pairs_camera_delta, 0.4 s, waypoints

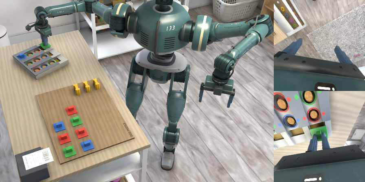R -562 -298 2055, -8 69 72, -69 -55 46, 15. L 336 46 1452, -2 74 67, 97 19 -18, 110. Base. Camera 2092, 2 -74 -67

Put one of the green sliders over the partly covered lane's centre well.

R: position x=-1 y=+10 z=+5 rotation rx=-3.2 ry=+1.4 rz=-1.7 grip=-6 | L: position x=+0 y=+0 z=+0 | base forward=+0 left=+0 turn_left=+0.0
